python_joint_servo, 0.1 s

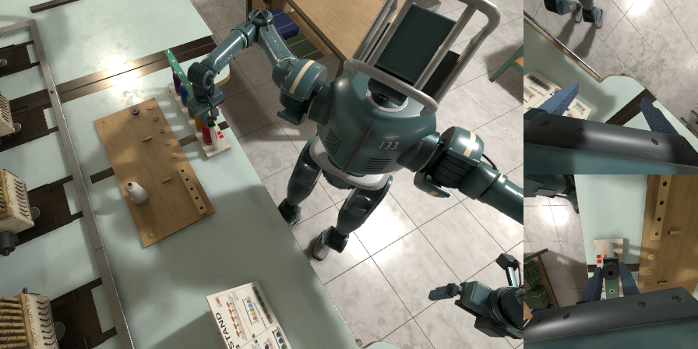R joints 93 132 -91 132 -91 92 -72, 159 -491 220, 0 0 -100, 95 -30 0, 29. L joints 122 74 -95 111 108 -111 40, 362 359 385, 0 0 -100, 0 100 0, 110. Torso joints 471. Base. Camera 623 -5 1068, -40 -22 -89, -53 85 3
right.servo_j([1.629, 2.299, -1.590, 2.307, -1.586, 1.614, -1.259])
right.gripper.move(0.029)
left.servo_j([2.133, 1.300, -1.653, 1.942, 1.892, -1.939, 0.696])
left.gripper.move(0.110)
torso.move(0.471)
base.move(0.000, 0.000, 0.000)

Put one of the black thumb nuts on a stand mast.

right.servo_j([1.639, 2.298, -1.605, 2.307, -1.596, 1.615, -0.753])
right.gripper.move(0.026)
left.servo_j([2.132, 1.299, -1.654, 1.943, 1.891, -1.937, 0.697])
torso.move(0.472)
